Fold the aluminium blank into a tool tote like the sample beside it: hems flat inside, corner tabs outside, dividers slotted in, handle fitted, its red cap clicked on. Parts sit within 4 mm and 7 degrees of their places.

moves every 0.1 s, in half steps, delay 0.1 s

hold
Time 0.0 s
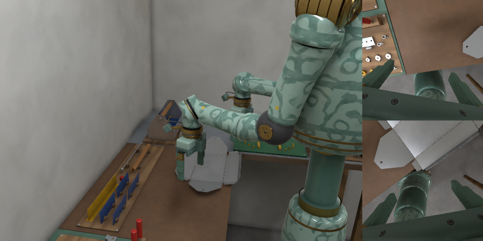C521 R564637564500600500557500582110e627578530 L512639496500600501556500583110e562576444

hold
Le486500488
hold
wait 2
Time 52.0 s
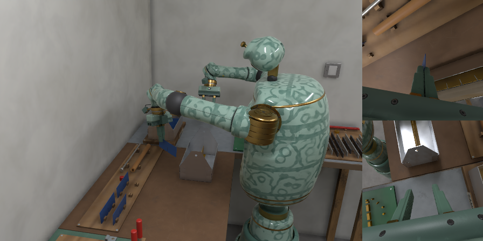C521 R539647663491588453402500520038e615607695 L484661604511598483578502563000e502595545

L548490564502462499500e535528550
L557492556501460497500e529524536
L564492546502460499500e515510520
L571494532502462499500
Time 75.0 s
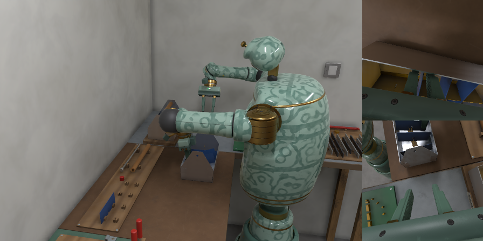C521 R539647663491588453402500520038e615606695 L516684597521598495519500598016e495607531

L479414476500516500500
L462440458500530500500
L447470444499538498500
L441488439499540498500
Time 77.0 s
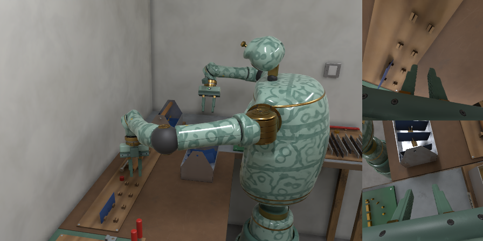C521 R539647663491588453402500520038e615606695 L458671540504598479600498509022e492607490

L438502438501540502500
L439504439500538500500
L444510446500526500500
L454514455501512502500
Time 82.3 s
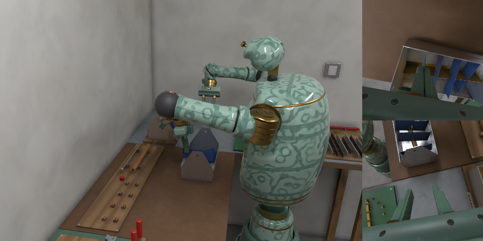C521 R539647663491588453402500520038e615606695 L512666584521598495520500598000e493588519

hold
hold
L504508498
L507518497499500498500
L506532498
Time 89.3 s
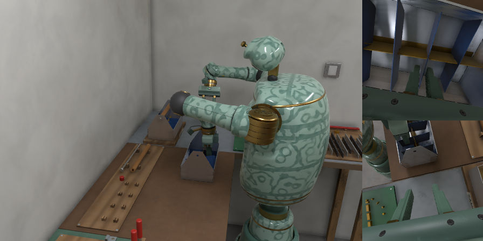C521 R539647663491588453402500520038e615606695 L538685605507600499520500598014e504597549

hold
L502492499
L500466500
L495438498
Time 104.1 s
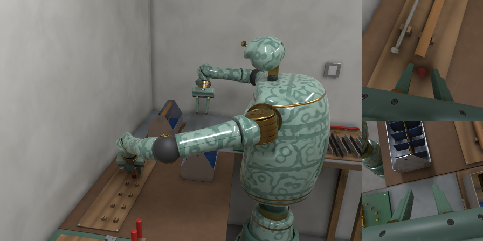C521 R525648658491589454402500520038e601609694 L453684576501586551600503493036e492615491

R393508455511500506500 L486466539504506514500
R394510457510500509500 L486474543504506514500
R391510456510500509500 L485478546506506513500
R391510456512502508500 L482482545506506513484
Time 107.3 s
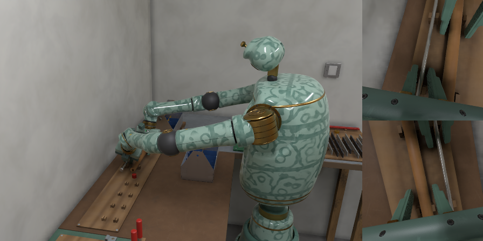C521 R459689624481594473403486519038e541625640 L443689606487580559594529481020e495624520

R502500499
R501500502502502499462 L502500499500500500480
hold
R502498499500500500500
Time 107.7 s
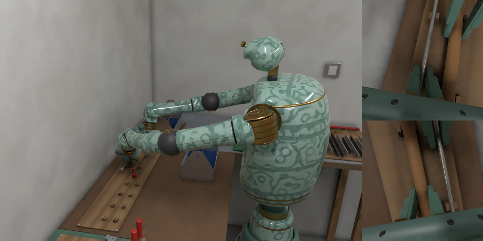C521 R458690623481595474403486520020e540625639 L443689606487580559594529482007e495624521

R502498499
hold
hold
L499492498
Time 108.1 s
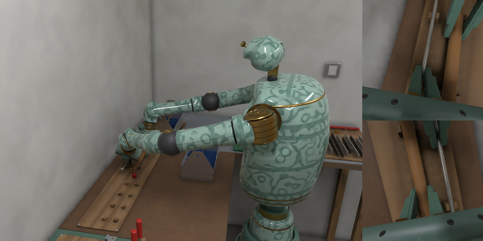C521 R459690623481595473403486519020e540625639 L443689606487580559594529482007e495624521

L491454495
R502492499 L483412486
R504460498e506484528 L486396463
R506424499e507470547 L496406436e480440419
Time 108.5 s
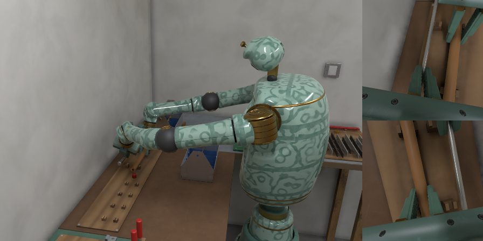C521 R459689623481595473403486520020e540625639 L440678604486580559594530482007e493620518

R511404500 L508426414500500496500e487448401
R516402497498500496500 L516442401499500492500
R533410495498500490500 L522456395497502488500
R549418492497500484500 L525460391497502484500
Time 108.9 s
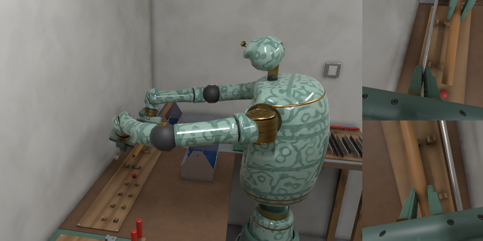C521 R461670623482595473403487520020e542618649 L442664586488581558595527482007e491609499

R570432489496500480500 L525460391496502480500
R586446487495500478500 L526460390496500480500
R597462486495500478500 L531462391496500480500e526474419
R600472485494500476500 L541464393498502479500e531476421
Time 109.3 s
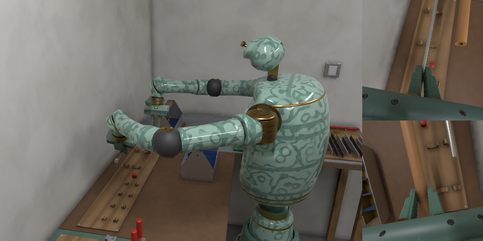C521 R475657621494596471402500520020e546612658 L446656563498583556597515481007e494605480

R602478484494500476500 L555472400498502479500e539482420
R602478484495500478500 L568476405496502482500
R602484484495500478500 L583486416496500480500
R602486484495498478500 L594492424496500480500
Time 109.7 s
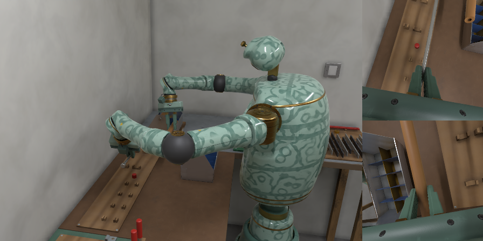C521 R496653617508594468403515520020e553610669 L458650543509584554598502481007e502601463

R599492483495498478500 L601498432496502480500
R597498482495500478500 L605498437496502480500
R589504483496500482500 L608500438496502480500
R577508486498500486500 L608500438496502480500
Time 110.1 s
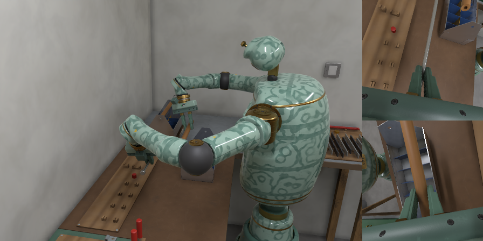C521 R516652614521591465406529519020e561608676 L478650529520583552598488481007e514601448

R562508488 L606502438498502486500
R550508489498500496500 L602506443499500492500
R538506492 L596520454
R528504494 L585534465
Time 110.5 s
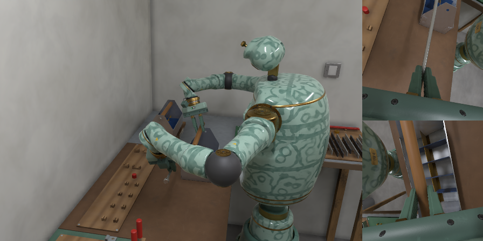C521 R528654612525590465408533519020e566609680 L499650517526582551596481481007e530602436

R515502495 L561548484
L538554501499502498500
R500500500 L521548508
L513536510
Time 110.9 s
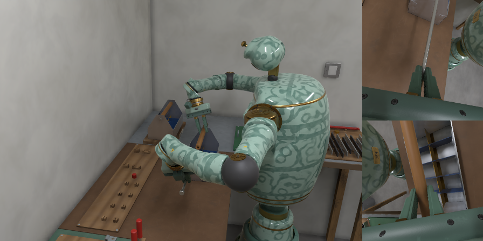C521 R531654611525590465408534519020e568610681 L511660515528582550596480481007e540602431

L507518506
L503506501
L500500500
L500500500
hold
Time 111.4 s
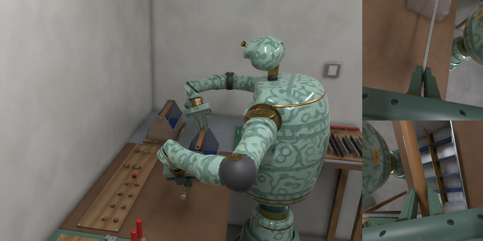C521 R531654611526590465408534519020e568610681 L512664516527582550596480481007e539602432

hold
R503500501 L504498509502500499500
R503504501 L505498517
R503512501 L506498519502500499500
R503520501 L505498515
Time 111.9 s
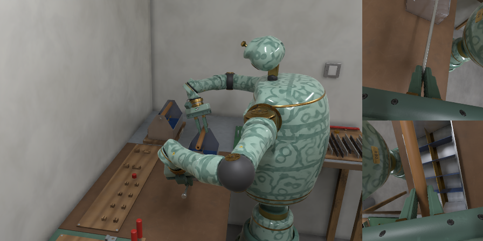C521 R531655611526590465408534519020e568610681 L512664518528582551596479480007e538603432

R500528500 L504498514
R500532500 L504498514
R501530502 L503500512
R501524502 L501500508
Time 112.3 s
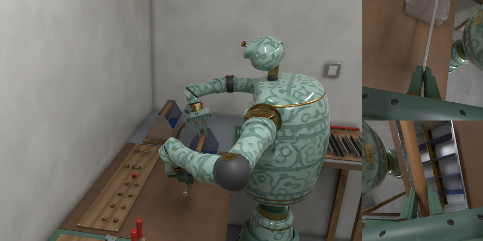C521 R531662611526590465408534519020e569614681 L513664521528581551596479480007e535603433

R503514501
hold
hold
R500500500
hold
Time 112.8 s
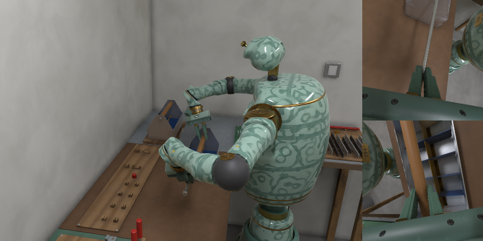C521 R531664611525590465408533519020e569616681 L513664522528581551596479480007e535603434

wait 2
L503498501
R500500500499500498500 L503498503
L502498506
L501498508
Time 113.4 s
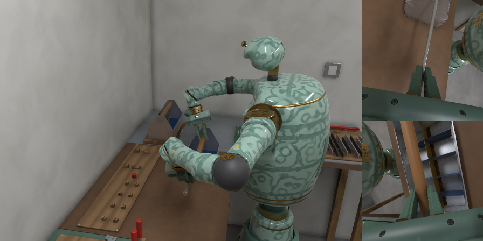C521 R531664611526590465408534519020e569616681 L513664522528581551596479480007e535603434

R500500500 L501498508
L502500510
L503500512
L504498514
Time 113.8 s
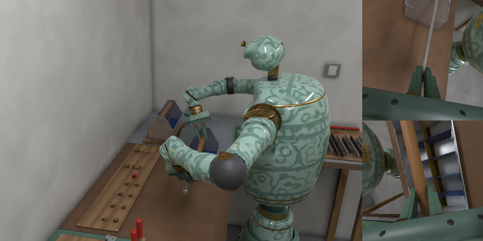C521 R531664611526590465408534519020e569616681 L514664524528581551596479480007e533603434

L504498509
hold
hold
hold
L509498542
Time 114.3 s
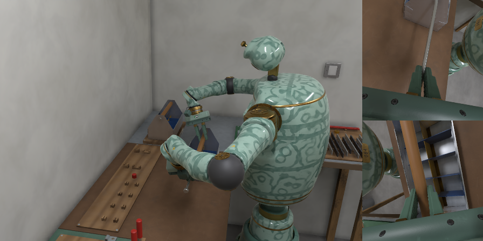C521 R531664611526590464408534519020e569616681 L514664526528582551596479481007e532604435

L516498582
L520498605
L521498604
L521498598
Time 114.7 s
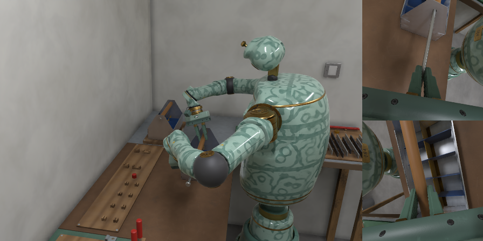C521 R531664612526590465408534519020e569616681 L516664539528582550596479480007e521606443

L519498590e429506577
L515498579
L513498564
L510498548
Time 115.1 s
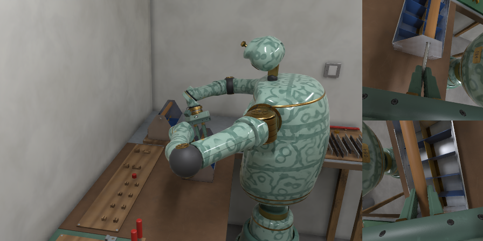C521 R531664612526590465408534519020e569616681 L520664557528582550596479480007e506608458

L507498532501498502523
L503498516
L502498506500500500500
hold
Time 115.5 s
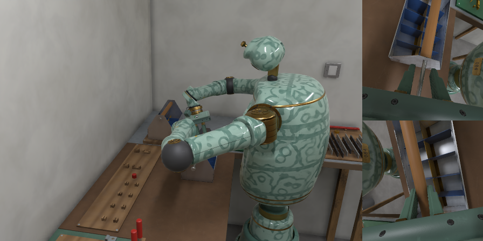C521 R531664612526590465408534519020e569616681 L522664565527582551596480481030e501608465

L499500492
L492500456
L485500415
L482500399
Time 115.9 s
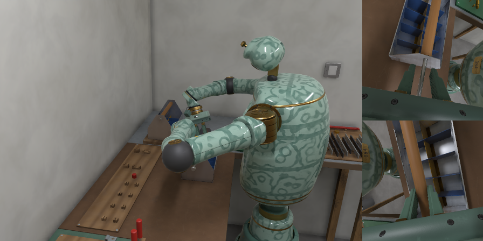C521 R531664612526590464408534519020e569616681 L521664562528582551596479481030e503608462

L482500403
L484502418
L488502431
L490500448
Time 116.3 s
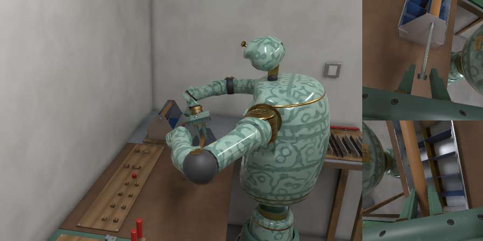C521 R531664611526590464408534519020e569616681 L517664543528581551596480481030e518606445

L494500461
L498500479
L499500492
hold
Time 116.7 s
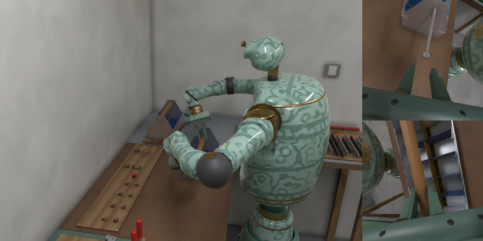C521 R531664611526590465408534519020e569616681 L516664534528581551596479481030e525605439

L500498500500500500470
hold
hold
hold
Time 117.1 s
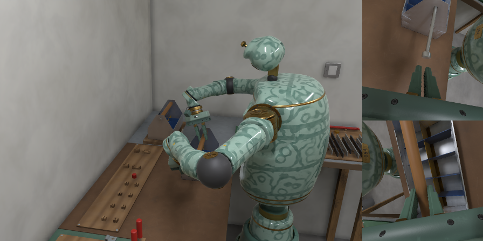C521 R531664611526590465408534519020e569616681 L515664534528581551596479481000e525605439

hold
L502500499
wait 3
L504500518
L509500535
L511500545512498497500
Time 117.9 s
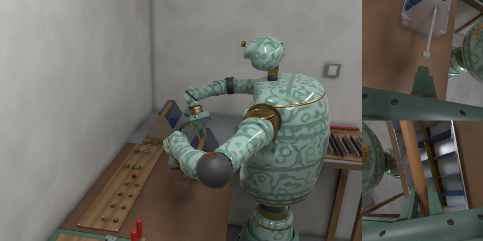C521 R531664611526590465408534519020e569616681 L516664535528581551596479481000e524605440

L510500548526496495500
R502498499 L511500550534492494500
L513500549536492493500
L513500549536492493500
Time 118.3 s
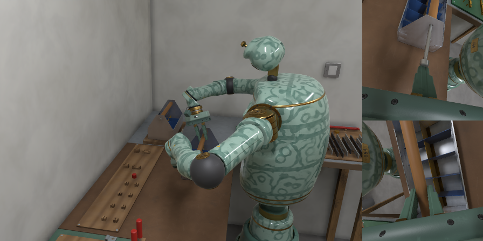C521 R531664611526590465408534519020e569616681 L518664545529573563596479480000e521608442

L511500550536492493500
L511500550536492493500
L510500548534492494500e487526516
L507500541523494497500e484520518
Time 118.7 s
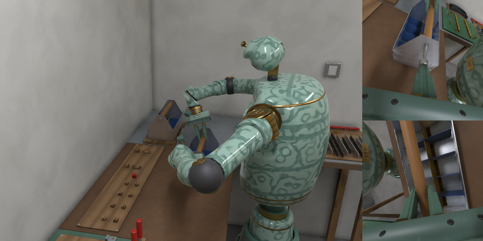C521 R531664612526590465408534519020e569616681 L520665555528553580596479480000e520613444

L505500531
L506498524
L506498519
L505500515
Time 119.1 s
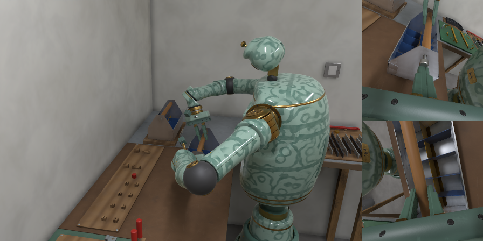C521 R531664612526590465408534519020e569616681 L522665563527544586596479480000e516616448

L504500514
L502500510
R501498497 L501498508
hold
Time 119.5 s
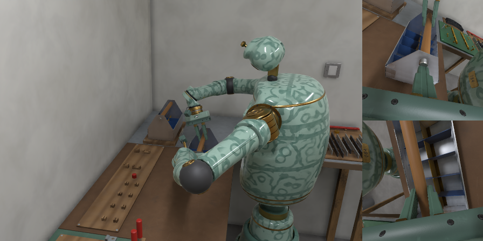C521 R531664612526590465408534519020e569616681 L522665565527544586596479480000e514616450

hold
hold
R500500500500500500524
hold
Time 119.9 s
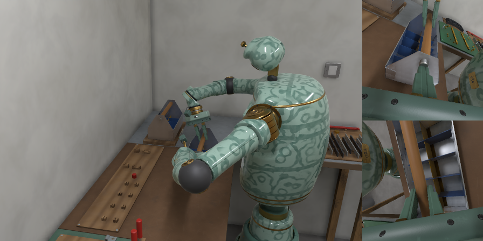C521 R531664611526590465408534519020e568616681 L522665566527544586596479481000e513616451

hold
hold
R498494501
R478470505501504502500
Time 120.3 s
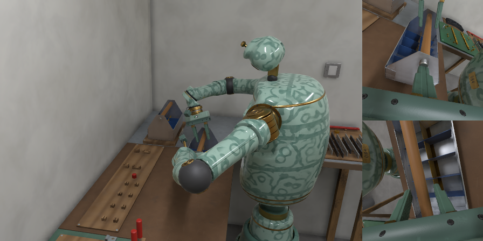C521 R531664611526590465408534519044e568616681 L522665566527544586596479481000e513616451

R455448507502508504500
R437464490501520508500
R428496470501530513500
R425518458502536514500
